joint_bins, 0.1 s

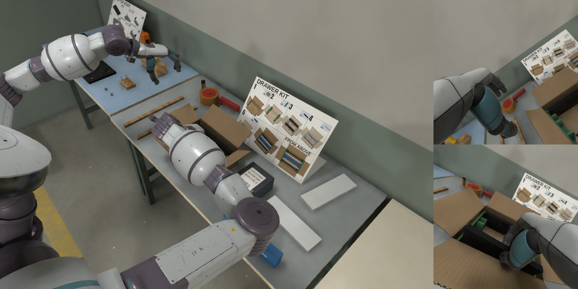R joints 99 8 -87 98 36 -87 93, 691 245 117, 2 13 -99, 100 -3 2, 10, tips 22 43 152, 30 73 154, 6 73 154. L joints 88 77 -50 104 71 -56 22, 761 481 331, 25 -5 -97, -96 11 -25, 84, tips 21 -6 153, 30 -110 155, 6 -110 154. Torso joints 462. Base. Camera 204 -479 1009, 46 53 -71, 75 -66 0

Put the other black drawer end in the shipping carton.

128 128 128 128 128 128 128 0 128 128 128 128 128 128 128 128 128 128 128 128 128 128 128 128 181 128 128 128 128 128 128 128 128 128 128 128 128 128
